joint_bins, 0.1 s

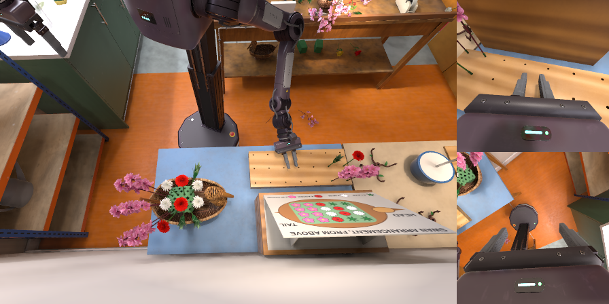R joints -18 146 48 112 -79 54 151, 401 -190 537, 0 -1 -100, 0 -100 1, 110. L joints -52 36 14 89 20 -10 54, 267 627 47, 63 55 -54, 60 -80 -11, 24. Torso joints 921. Base. Camera 659 493 960, -34 -16 -92, -39 92 -2

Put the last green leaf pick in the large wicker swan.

128 128 128 128 128 128 128 255 125 130 135 116 123 144 137 57 128 128 128 128
